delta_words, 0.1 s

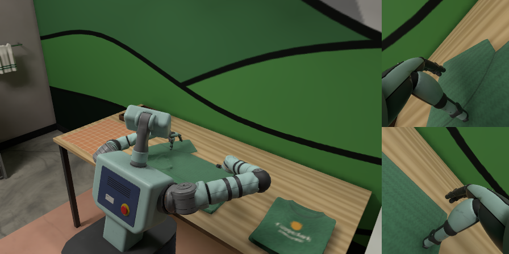R 293 988 1359, 13 98 16, 61 -21 76, 81, tips 13 -10 103, 18 89 104, 3 90 105. L -64 988 1688, 13 98 16, -62 21 -76, 81, tips 13 11 103, 18 -88 105, 3 -89 105. Base. Camera 1020, 1 45 89, 100 -3 0

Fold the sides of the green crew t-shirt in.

R down 1t500500500i500499501m500500500 L right 0 tipaway 0t500500500i500499500m500500500 B500500500
